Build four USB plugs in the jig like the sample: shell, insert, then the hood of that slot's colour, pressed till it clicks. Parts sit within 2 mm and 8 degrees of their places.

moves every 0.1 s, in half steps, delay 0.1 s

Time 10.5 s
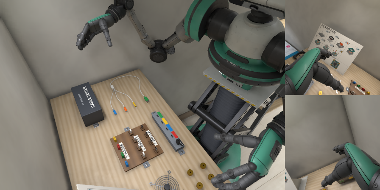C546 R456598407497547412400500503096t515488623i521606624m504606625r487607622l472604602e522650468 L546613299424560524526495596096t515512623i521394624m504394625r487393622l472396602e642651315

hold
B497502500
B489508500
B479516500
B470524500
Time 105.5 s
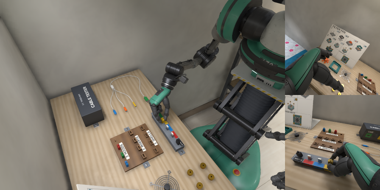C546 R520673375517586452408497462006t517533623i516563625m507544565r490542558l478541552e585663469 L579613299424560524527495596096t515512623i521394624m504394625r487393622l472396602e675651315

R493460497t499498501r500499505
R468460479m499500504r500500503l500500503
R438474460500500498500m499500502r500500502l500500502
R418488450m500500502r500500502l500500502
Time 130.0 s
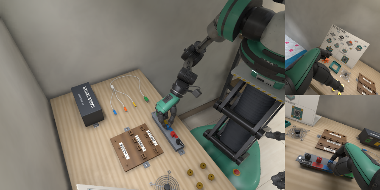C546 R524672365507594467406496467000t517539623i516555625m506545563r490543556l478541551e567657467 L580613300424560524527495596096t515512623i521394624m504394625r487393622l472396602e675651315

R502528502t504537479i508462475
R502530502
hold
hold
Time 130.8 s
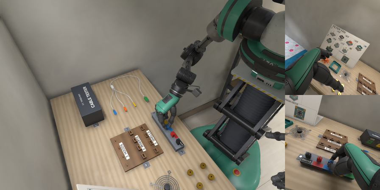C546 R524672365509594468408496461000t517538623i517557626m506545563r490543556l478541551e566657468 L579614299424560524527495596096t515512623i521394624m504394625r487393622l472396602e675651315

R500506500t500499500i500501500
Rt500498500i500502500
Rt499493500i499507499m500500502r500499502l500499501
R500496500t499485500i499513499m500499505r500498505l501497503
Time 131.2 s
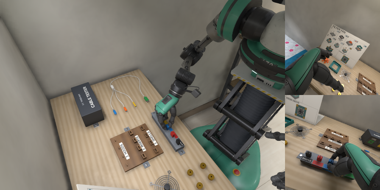C546 R524673366510595469408497461003t517535623i516561625m506545564r490543557l478541551e566657468 L579613299424560524527495596096t515512623i521394624m504394625r487393622l472396602e675651315

R500476500t499483501i499516500m500499504r500499504l500498505e487492498
R500454500t499482501i499517501m500499507
R501440504t499486501i500513501m500500506r500498504l500500502
R501434508498498498500i500508500m500500505l501500502
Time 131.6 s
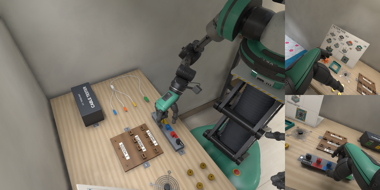C546 R524665366510594469408497461034t515514624i515581626m506543572r490541562l478539556e563655466 L579613299424560524527495596096t515512623i521394624m504394625r487393622l472396602e675651316

R503438516486500492500r500498503
R504444524476500488500r500500502l500500502
R505452528471500485500l500500502
R505456530471500483500r500501501
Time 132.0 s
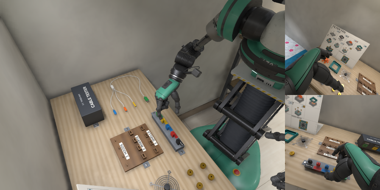C546 R525653370516588456408498461040t515509625i515584625m506543574r490540565l479539558e564655471 L579613299424560524527495596096t515512623i521394624m504394625r487393622l472396602e675651316

R505460528471502485500l500500501
R505464528471502487500
R505468526476502488500
R504472522480500489500
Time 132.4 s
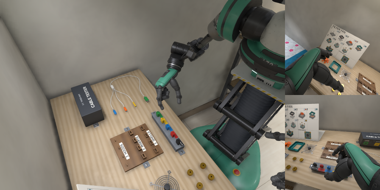C546 R527646374523577440407499462040t515509625i515585625m506543574r490540566l478539559e570655476 L579613299424560524527495596096t515512623i521394624m504394625r487393622l472396602e675651316

R502482512486500492500
hold
hold
hold
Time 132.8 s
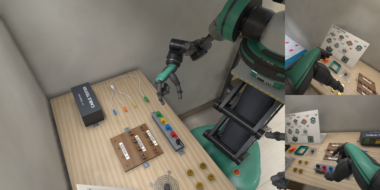C546 R527642376526571434407500463040t515509625i515585625m506543574r490540566l478539559e575656478 L579613299424560524527495596096t515512623i521394624m504394625r487393622l472396602e675651316

hold
hold
hold
hold
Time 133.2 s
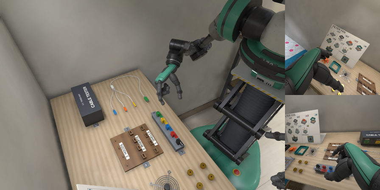C546 R527642376526571434407500463040t515509625i515585625m506543574r490540566l478539559e575656478 L579613299424560524527495596096t515512623i521394624m504394625r487393622l472396602e675651316

hold
hold
hold
hold
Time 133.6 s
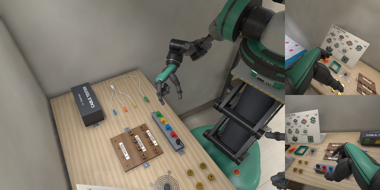C546 R527642376526571434407500463040t515509625i515585625m506543574r490540566l478539559e575656478 L579613299424560524527495596096t515512623i521394624m504394625r487393622l472396602e675651316

done
